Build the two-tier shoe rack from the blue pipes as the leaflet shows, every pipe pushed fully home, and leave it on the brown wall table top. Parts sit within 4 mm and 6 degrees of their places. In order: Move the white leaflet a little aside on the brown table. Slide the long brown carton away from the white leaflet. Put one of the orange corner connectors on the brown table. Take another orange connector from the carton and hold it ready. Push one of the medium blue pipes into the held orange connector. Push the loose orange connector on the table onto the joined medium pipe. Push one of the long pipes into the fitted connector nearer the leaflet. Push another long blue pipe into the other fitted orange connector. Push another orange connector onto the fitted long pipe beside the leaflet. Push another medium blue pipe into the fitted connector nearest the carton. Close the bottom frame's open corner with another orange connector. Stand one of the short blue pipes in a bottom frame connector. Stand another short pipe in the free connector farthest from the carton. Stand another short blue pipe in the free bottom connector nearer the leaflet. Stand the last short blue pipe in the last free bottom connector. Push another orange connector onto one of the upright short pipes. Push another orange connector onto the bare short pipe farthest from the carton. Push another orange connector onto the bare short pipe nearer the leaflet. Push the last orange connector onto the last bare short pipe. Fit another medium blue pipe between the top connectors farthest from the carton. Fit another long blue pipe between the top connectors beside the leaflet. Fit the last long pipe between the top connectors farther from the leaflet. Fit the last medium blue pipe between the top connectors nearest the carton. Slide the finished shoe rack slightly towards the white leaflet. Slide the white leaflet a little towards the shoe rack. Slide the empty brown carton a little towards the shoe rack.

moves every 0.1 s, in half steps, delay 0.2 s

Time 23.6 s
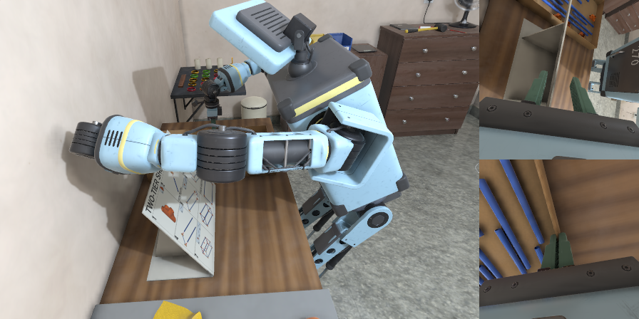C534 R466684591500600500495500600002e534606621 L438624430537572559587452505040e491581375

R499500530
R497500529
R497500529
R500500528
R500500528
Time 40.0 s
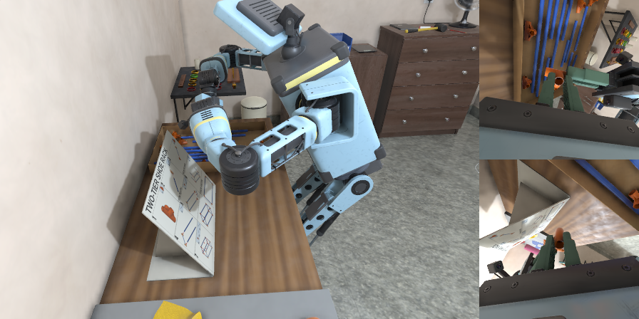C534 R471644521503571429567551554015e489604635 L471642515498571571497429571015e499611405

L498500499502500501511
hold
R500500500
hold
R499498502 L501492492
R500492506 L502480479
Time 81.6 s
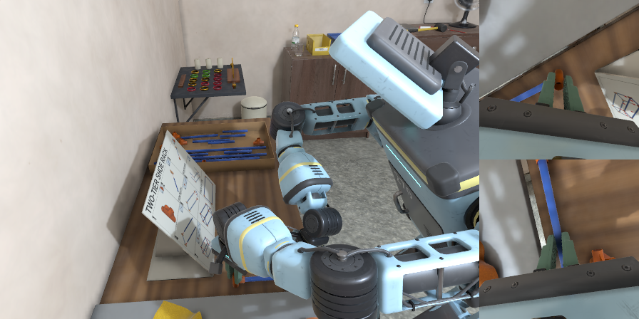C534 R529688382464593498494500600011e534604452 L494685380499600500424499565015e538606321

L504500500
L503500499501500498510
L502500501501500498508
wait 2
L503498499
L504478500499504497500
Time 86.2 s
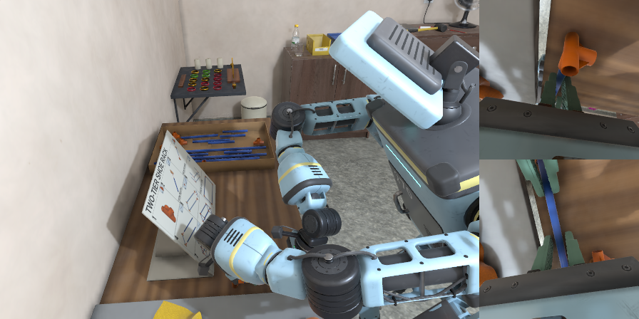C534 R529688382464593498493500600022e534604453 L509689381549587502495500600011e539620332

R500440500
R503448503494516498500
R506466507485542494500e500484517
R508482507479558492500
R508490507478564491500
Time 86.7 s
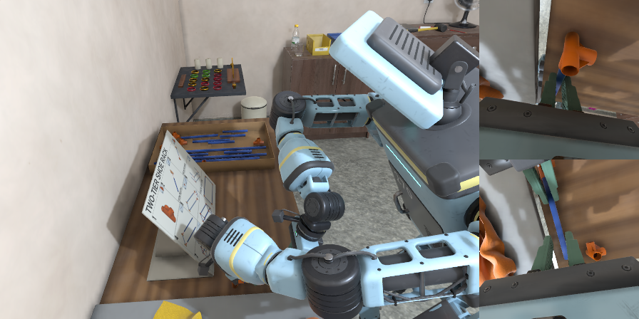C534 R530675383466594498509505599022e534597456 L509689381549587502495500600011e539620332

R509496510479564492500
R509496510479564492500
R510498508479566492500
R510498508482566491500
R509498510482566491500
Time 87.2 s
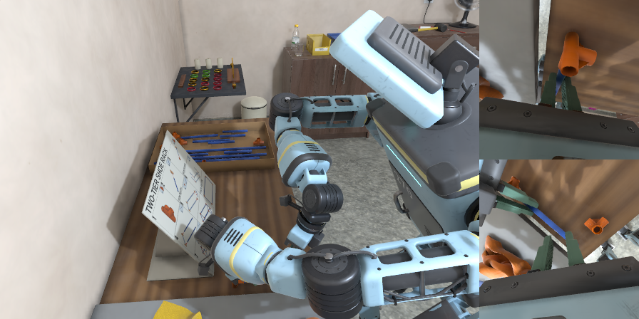C534 R532673385472596498566521573022e534602461 L509689381549587502495500600011e539620332

R509500510483566493500
R509500510483566493500
R507500509486566492500e500514511
R510500508486566492500e501512509 Le498494499
R510500508486566492500
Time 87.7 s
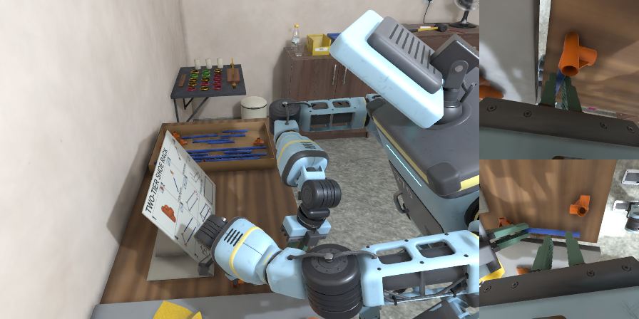C534 R534672388478597498596522515022e534607464 L509689381549587502495500600011e539620332

R509500510488566493500
R509502510488568491500
R509500510488568491500
R510500508490568492500
R509500510492568493500
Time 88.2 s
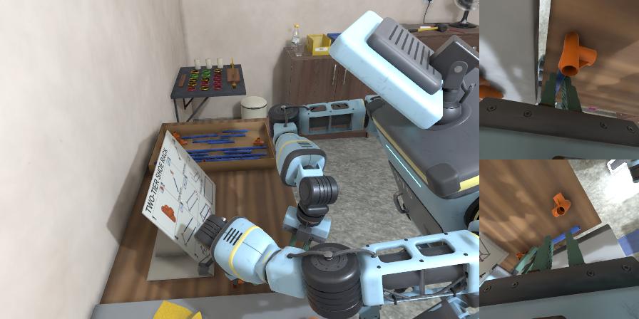C534 R537672390484599499589514458022e535611467 L509689381549587502495500600011e539619332

R509502510492568493500
R509502510492568493500e503512510
R510500508494566493500
R508500507494566493500
R510500508494568493500
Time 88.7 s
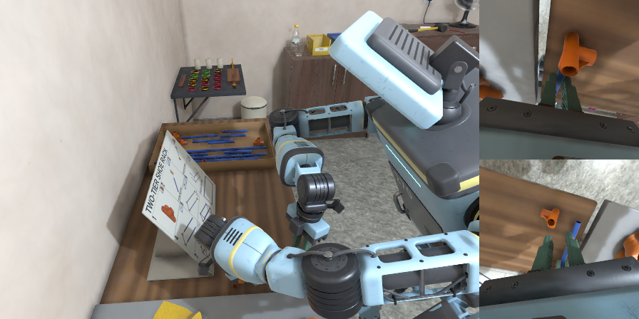C534 R539673393490599499546504411022e536616470 L509689381549587502495500600011e539619332

R509500510497568492500
R509502510498568493500
R509504510498568493500
R510506508498568493500
R508514507498560495500
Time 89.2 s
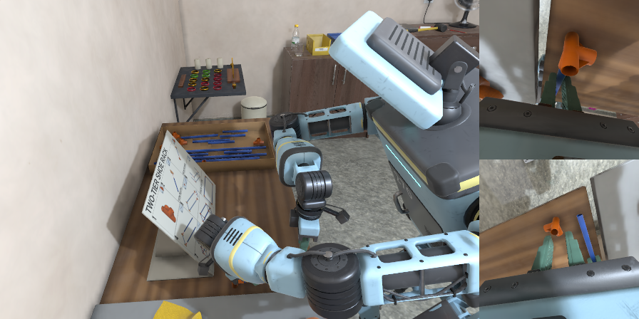C534 R542673396497600500476499403022e537622473 L509689381549587502495500600011e539619332

R506526507500544496500
R503526503501526496500
hold
R500504500
hold
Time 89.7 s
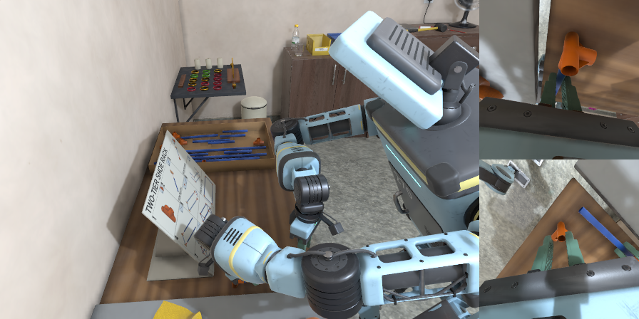C534 R543677397500600500444500417022e539627474 L509689381549587502495500600011e539619332

hold
R496512500499502502500e499498502 L498498499501500496500
R489524502 L497496501501500492500
R491526501500502500500
R496522500 L500500500
R500512500
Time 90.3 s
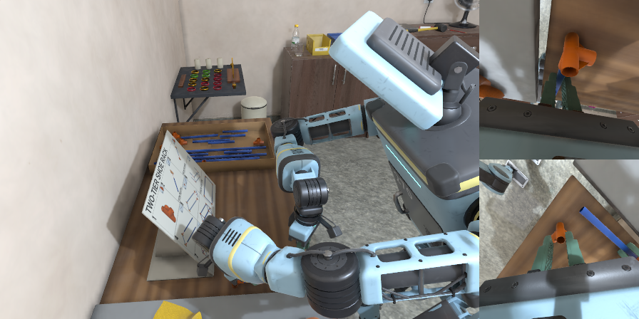C534 R542681397500600500443500418022e539628475 L509688382552585503495500600011e539620334

hold
hold
R500500500500500500478
hold
hold
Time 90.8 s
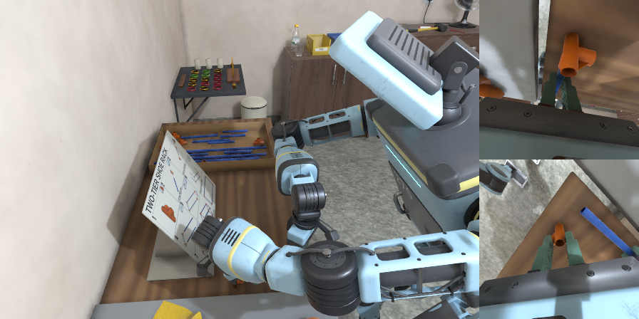C534 R542683397500600500443500418022e539629475 L509688381552585503495500600011e539620334

hold
hold
hold
R513494499500508500500
R526490499500518500500
R536492495500522500500
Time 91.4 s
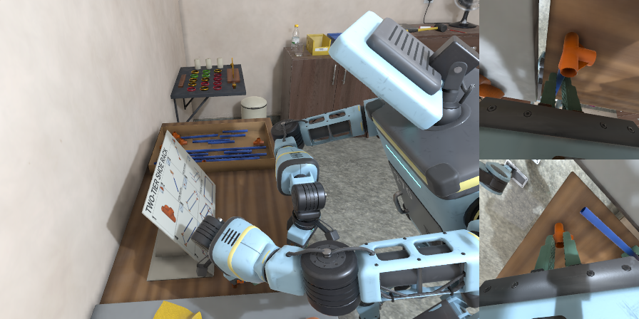C534 R542683397500600500443500418015e539629475 L509688381552585503495500600011e539620334

R540498485502526501500
R529502470502524501500
R511502459502522501500
R502502456500520500500
R500502455500520500500
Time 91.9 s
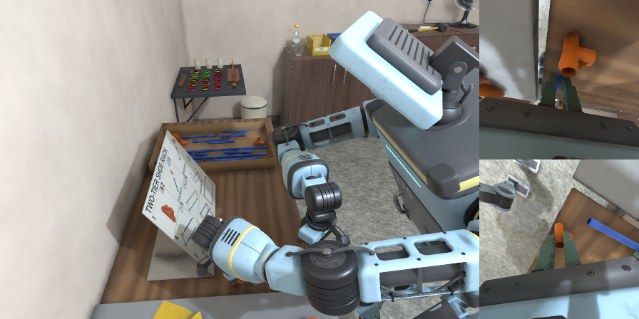C534 R551682392499600501426500433015e539632467 L509688381552585503495500600011e539620334

R500502457500518500500
R500500461501516503500
R500500478499510502500
R500500494
hold
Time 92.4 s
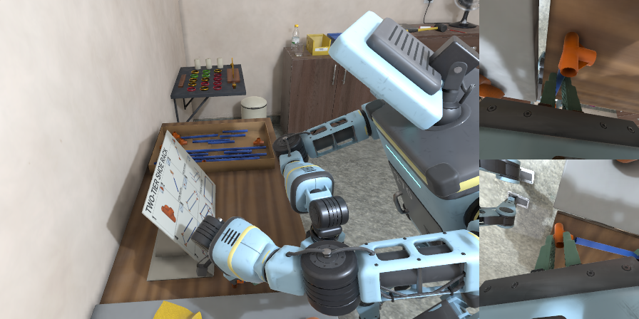C534 R551682381499600502415500447015e540634456 L509688381552585503495500600011e539620334

R500500500500500500500
R498500499
R494500500
R489500502501498498500
R489500502 L498500499499500502500
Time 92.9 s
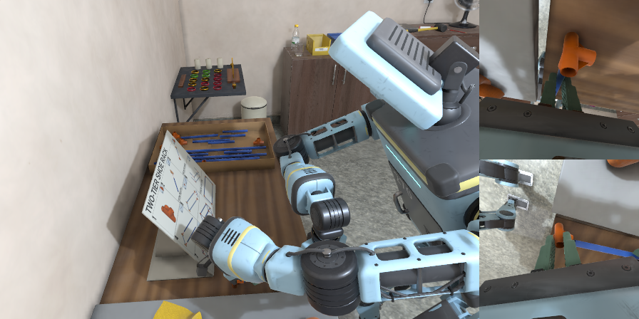C534 R550682381499600501415500447015e540634457 L509688381552585503495500600011e539620334

R493500502
R495500502 L500500500
R493500502
R495500502
R496500505
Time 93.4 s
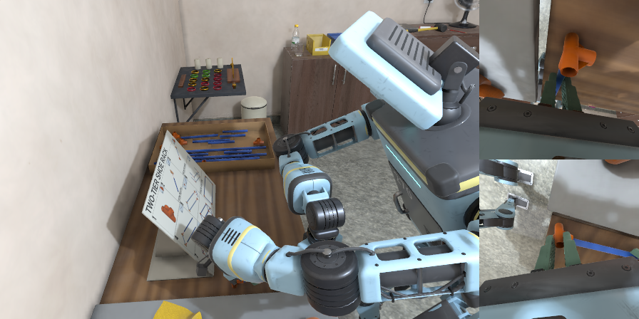C534 R548682381500600502416501446015e540633457 L509688381551586503495500600011e539619334

R497500507
R497500507501498503500
R498500506499490502500
R499500504500482500500
R497500503500478500500
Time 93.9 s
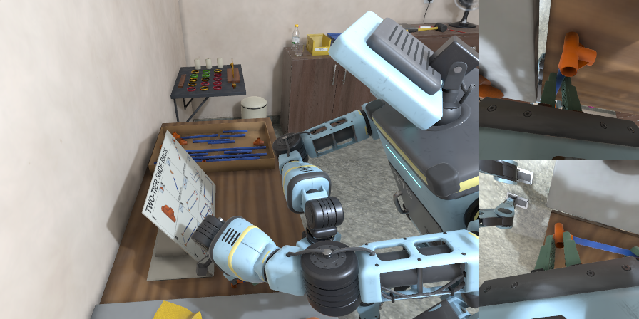C534 R548682382499600502416500446015e539633458 L509688382551586503494500600011e539619334

R497502501500476500500
R497502501500476500500
R496500500500480500500
R496500500
R496500500500496500500
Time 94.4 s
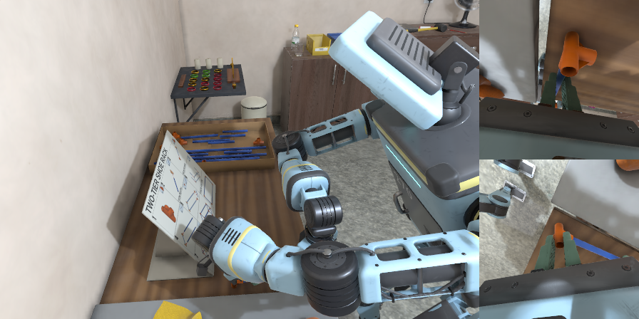C534 R547682383499600501430500429015e539631459 L509688381551586502495500600011e539619334

hold
R496500499
L502500501
hold
hold
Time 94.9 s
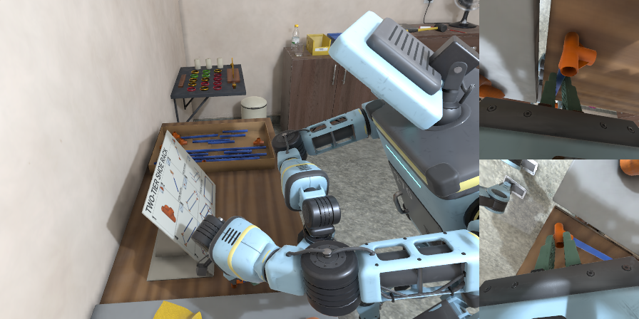C534 R546682383499600501433501426015e539631459 L509688381551586502495500600011e538619334

R494500500
R489500500
R487500499
R487500499
R487500499
R487500499
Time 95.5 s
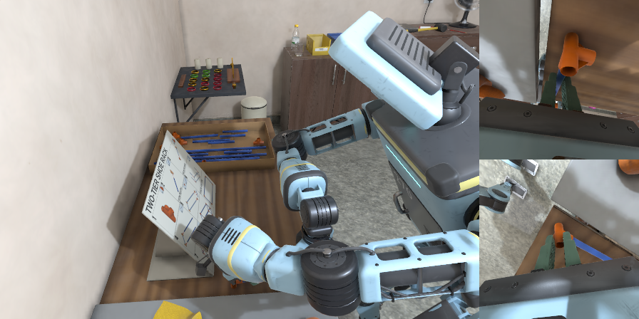C534 R545682383501600501433501426015e539631460 L508688381550587502495500600011e538619334

R487500499
R487500499
R487504499 L509502504501500498500
R487506499
R489508500 L510504502500500500500
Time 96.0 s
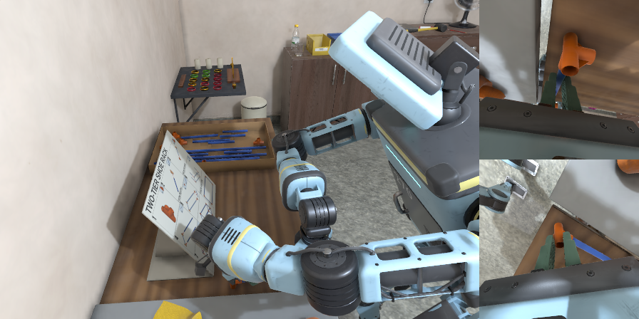C534 R545683383501600501433502426015e539631459 L508688381549587502495500600011e538619333

R489508500 L510504502500500500500
R489508500
L509504504501500498500
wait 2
R494504500 L506504502
R497502501499502504510e497492501 L502502501501500498511
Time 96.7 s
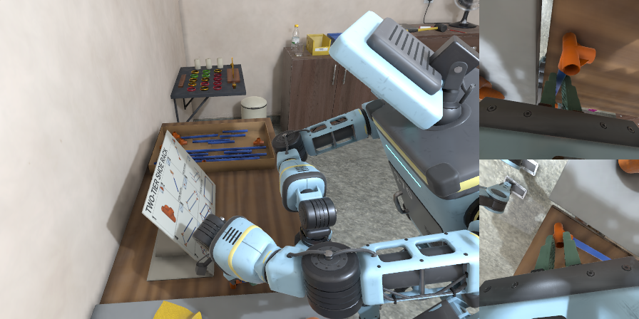C534 R545683383501600501433502426015e539632459 L508688381547588502495500600011e538619332

R497502501499502504508e497492501
L501500498
hold
L498500499
hold
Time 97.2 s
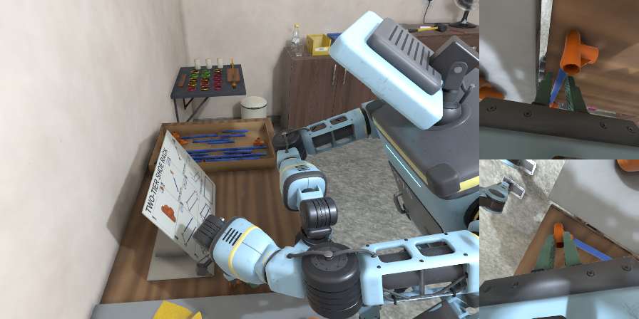C534 R545683383499600501432500426023e538630460 L508688381548588503495500600022e538619332

R500496500 L500498500
R499476502 L500484500
R496460509500498500496 L500468500
R486466535501494503500 L500464500
R473480565500490506500 L500468500
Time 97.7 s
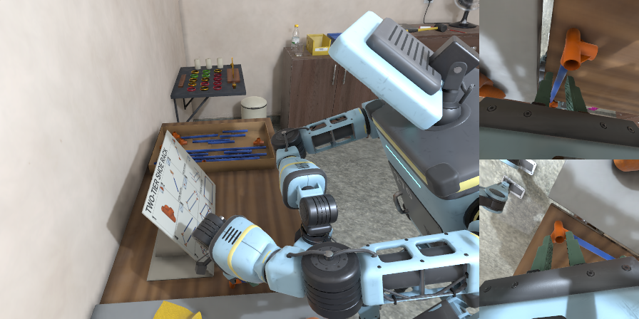C534 R544679384499600501433500426019e538628461 L508685381548588503495500600022e538617331

R465492585499488508500 L500480500
R461498596501488509500
R460500598501486509500
R459498596501486509500
R459498596501486509500
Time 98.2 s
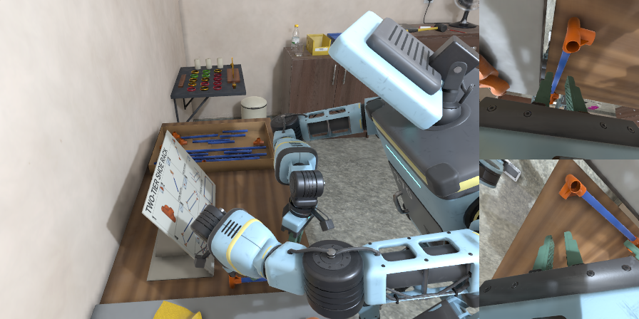C534 R535676407491600500442495419019e540624484 L508680381548588503495500600022e538615330

R460500598501486509500e537476592
R461500596503486510500
R461498596503486510500
R461500596503488508500
R458500597503488510500
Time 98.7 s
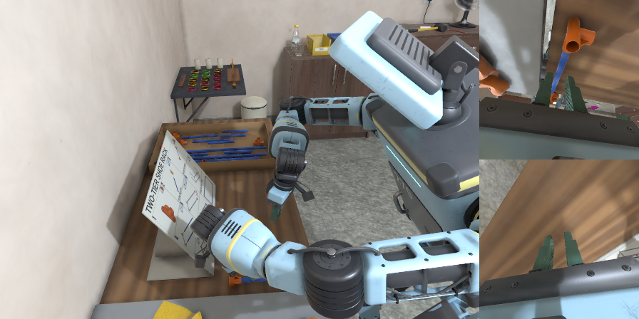C534 R524676433482598499454491412019e551619509 L508680381548588503495500600022e538615330

R458498597503486510500
R460498598503486510500e557476558
R461498596503488510500
R461498596503488510500
R460498598503486510500
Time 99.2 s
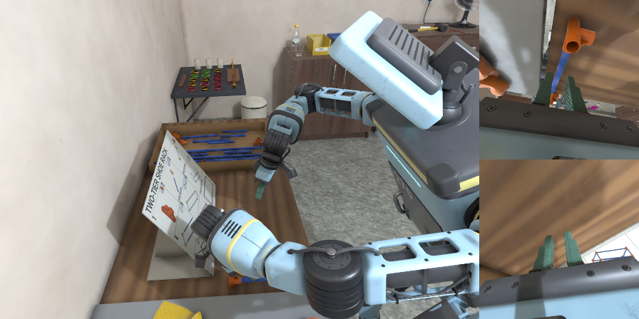C534 R514676458475597499465490407019e564615524 L508680381548588503495500600022e538615330

R460498598503486510500
R461498596505488510500
R461498596505488508500
R461498596505486508500
R460498598505486510500e530486516
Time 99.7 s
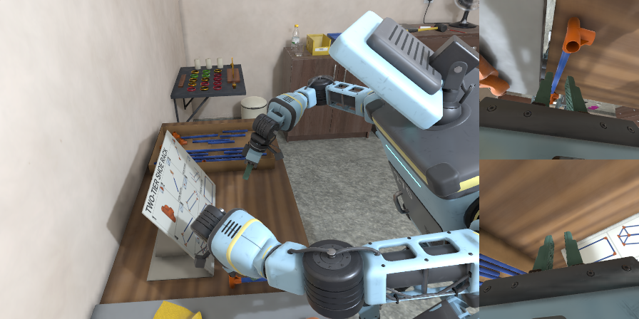C534 R502675487466594498479491403019e581612535 L508680381548588503495500600022e538615330

R460498598505488510500
R461498596505488510500
R461498596505488510500
R460498598506488511500
R461498596507488509500
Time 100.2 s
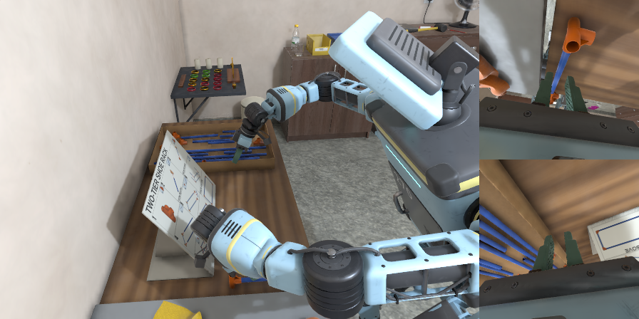C534 R491675514458591497492494401019e586610538 L508680381548588503495500600022e538615330

R461498594507488509500
R463500591507488509500
R466508581505490508500
R477524553504494506500
R491536522
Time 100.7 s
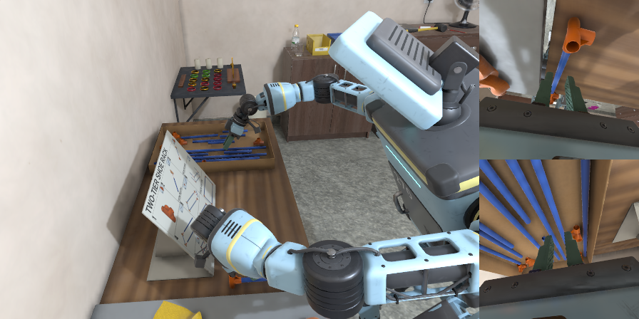C534 R480675539451587497503499400019e583612536 L508680381548588503495500600022e538615330

R499528504502498501500
R500510500
hold
hold
R500522500
R500542500e494508493
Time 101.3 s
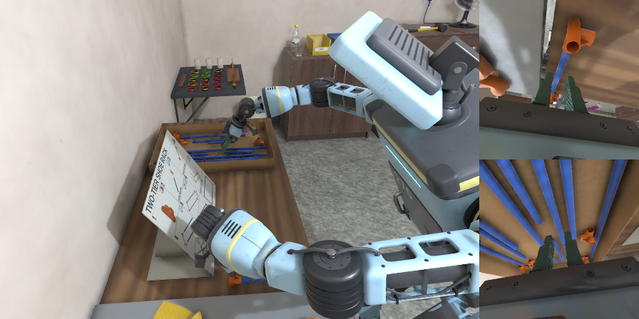C534 R479680542450587497505500400019e581615535 L508680381548588503495500600022e538615330

R500544500499502502500
R498532499
R500530500
R500526500
R500516500
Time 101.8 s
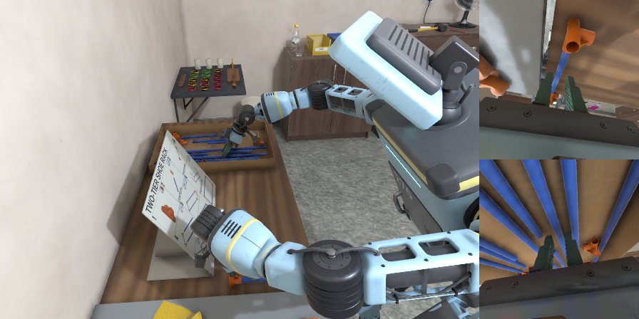C534 R479690542450586497504500400019e579618533 L508680381548588503495500600022e538615330

hold
hold
R500508500501500498481
hold
hold
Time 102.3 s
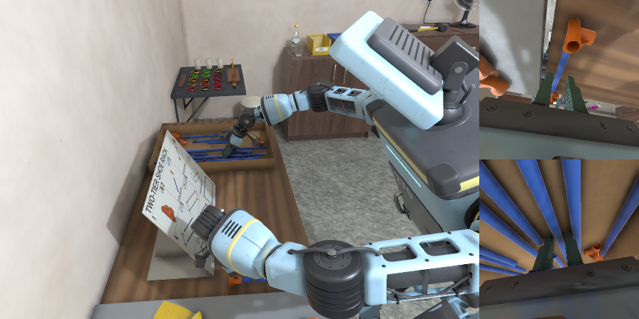C534 R479692542449586498504500400019e579618533 L508680381548588503495500600022e538615330

hold
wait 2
R500486500
R500462500
R500444500
R502440501
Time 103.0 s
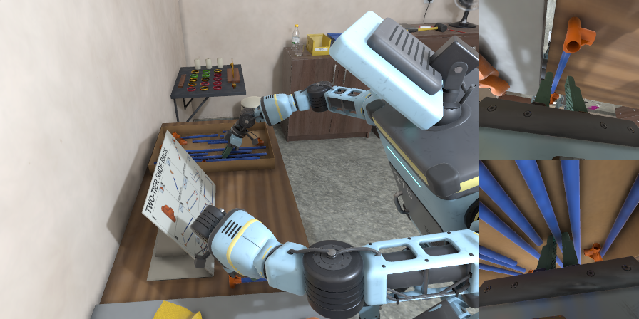C534 R479689542450586498504500400011e580617534 L508681381548588503495500600022e538615330

R501438498
R500432500
R500416500
R500402500
R506398500500498500500
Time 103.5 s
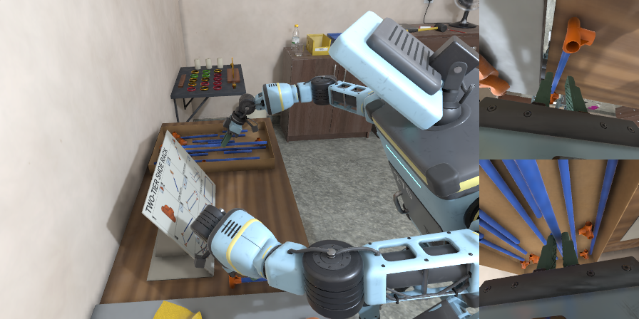C534 R479672542450586498504500400011e583611537 L508680381548588503495500600022e538615330

R513400499501494498500
R539412500501488496500
R565430497502480494500
R587456497503472493500
R599482493502466490500
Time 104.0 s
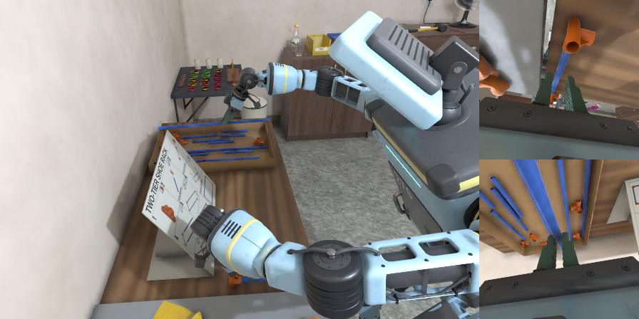C534 R485645542451587496511501401011e591604540 L508681381548588503495500600022e538615330

R594496472502458490500
R582502444502452490500
R550504416501452492500
R517504400500454494500
R494504393498456495500
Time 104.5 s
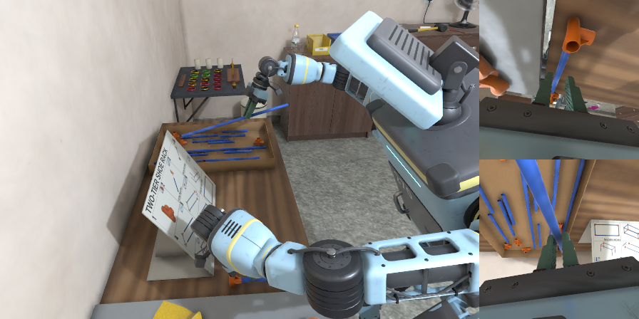C534 R509641534463591482546502411011e606602543 L508680381548588503495500600022e538615330

R482502392497462497500e450500491 L500496500
R477500394496464499500e442494488 L500472500
R474498396497466501500e438496482 L498444499499498502500
R476500396496466500500 L494426500493490506500
R476500396496466500500 L486420499489480513500
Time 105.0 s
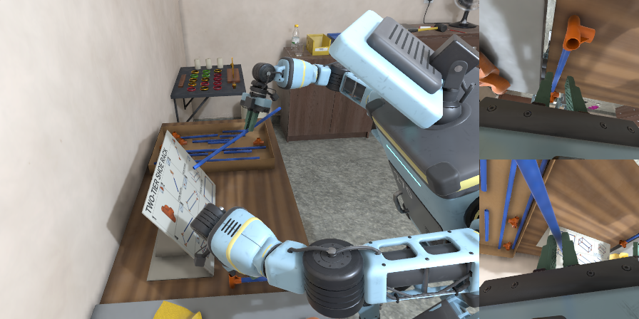C534 R506641505475592469576499435011e592602540 L508676381548588503495500600022e538611328

R476500396495468502500 L475444497484466524500
R476500396492468503500 L467472496480452531500
R473504397492466503500 L464490494481446533500e503462480
R474512400492468503500 L462500494484444535500e507464477
R478534412493472506500 L462510494488442536500
